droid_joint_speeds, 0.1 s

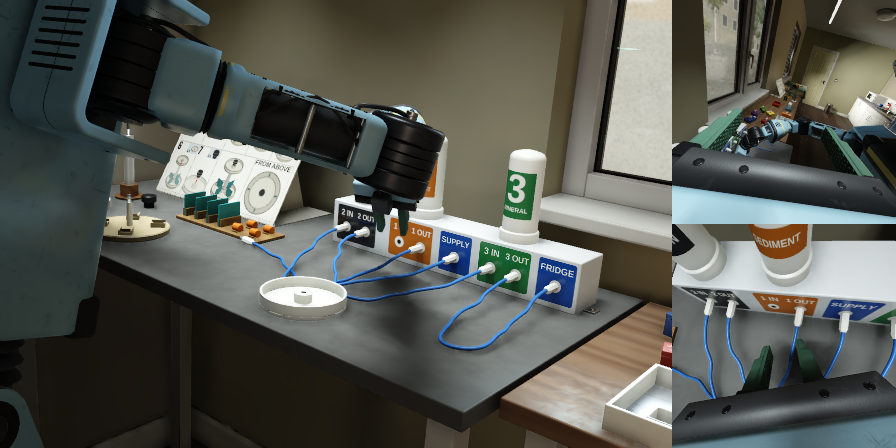R joints 82 42 -77 83 -122 56 32, 642 -254 97, 53 14 -83, 22 -98 -2, 33. L joints 88 29 -27 105 -71 62 -10, 432 50 578, 7 -99 -7, -100 -8 3, 110. Torso joints 492. Camera -562 -910 467, 81 52 -26, 56 -83 6

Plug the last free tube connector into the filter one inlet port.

[0.00, -0.17, -0.02, 0.07, 0.21, -0.05, -0.50, 0.70, 0.00, 0.00, 0.00, 0.00, 0.00, 0.00, 0.00, 0.00, 0.000]
